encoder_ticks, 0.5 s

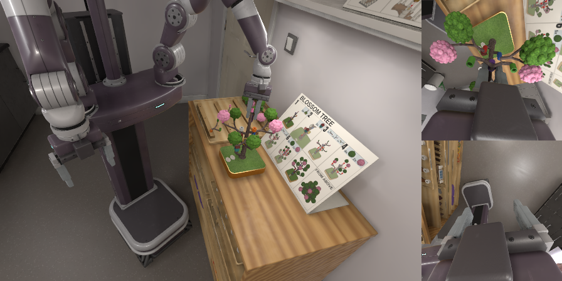R joints 15 -3 25 122 0 36 -15, 324 -257 268, 0 0 -100, 0 -100 0, 94. L joints 26 21 15 106 16 39 78, 416 315 241, 8 -16 -98, 89 45 0, 18. Torso joints 773. Base. Camera 788 -317 701, -52 56 -65, 70 71 6
2214,2015,2329,3433,2048,2463,1882,94,2340,2288,2216,3252,2235,2496,2939,18,773,0,0,2048

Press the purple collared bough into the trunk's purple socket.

2214,2015,2329,3433,2048,2463,1881,94,2340,2274,2208,3256,2231,2508,2955,18,773,0,0,2048
